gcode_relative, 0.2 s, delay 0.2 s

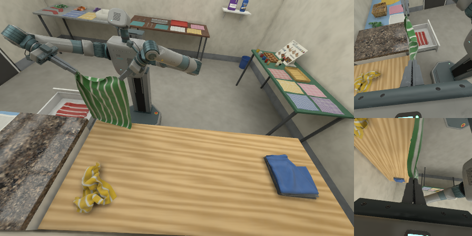R 534 -149 1269, 0 79 -62, -100 0 0, 3. L 532 129 1268, 0 -70 -71, -100 0 0, 2. Base. Camera 1178 462 1752, -63 3 -77, -8 99 11

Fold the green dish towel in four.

T1 G91 G1 X-2.9 Y3.4 Z1.6 A-0.2 B-0.1 C0.0 S5.4
T2 G91 G1 X-2.9 Y3.5 Z0.9 A-0.2 B-0.1 C0.0 S0.0
M100 (base) -30.3 36.0 0.1
